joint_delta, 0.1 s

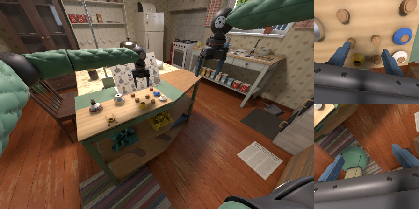R joints -15 126 23 119 123 -78 37, 602 -399 1054, 0 0 -100, 0 -100 0, 110. L joints 101 18 -97 85 -79 87 -114, 828 -69 901, -1 0 -100, 0 -100 0, 72. Torso joints 487. Camera 141 -22 1262, 77 -18 -62, -23 -97 0

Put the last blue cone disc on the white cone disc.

L492444505444497500501500
